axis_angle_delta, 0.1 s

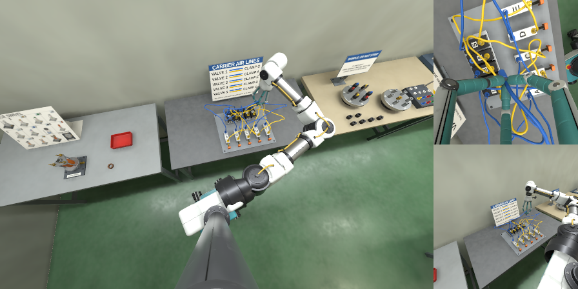R 439 -561 327, 1 4 -100, -46 89 3, 3, tips 0 -8 199, 7 5 200, -6 4 199. Base. Head -28 69. Camera 23 -39 1139, 32 -16 -93, -46 -89 -1

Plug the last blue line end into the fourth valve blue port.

position: 4.7 -3.1 -2.0; rotation: 0.39 0.18 -0.90 7.7; gripper: 1.8; thumb: 0.0 1.8 -0.7; index: -2.3 -1.4 -1.1; middle: 2.2 -1.3 -1.1
base: 0.0 0.0 0.0
